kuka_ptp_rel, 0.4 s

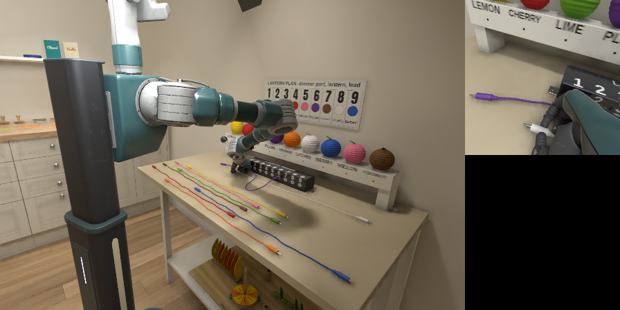R joints 82 35 -119 94 -157 41 -50, 613 -45 -4, 14 43 -89, 96 -29 1, 0, tips 18 35 105, 19 56 107, 7 44 69, -10 40 61, -21 40 55. Torso joints 704. Base. Camera -419 -596 442, 84 47 -29, 49 -87 2

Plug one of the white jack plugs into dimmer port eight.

PTP_REL {A1 0.87, A2 0.24, A3 -0.03, A4 0.66, A5 0.92, A6 0.26, A7 -0.51}
SET_middle({middle_x 0.1, middle_y 0.1, middle_z -4.3})
SET_ring({ring_x 0.1, ring_y 0.9, ring_z -3.9})
SET_little({little_x -0.7, little_y 1.2, little_z -2.4})
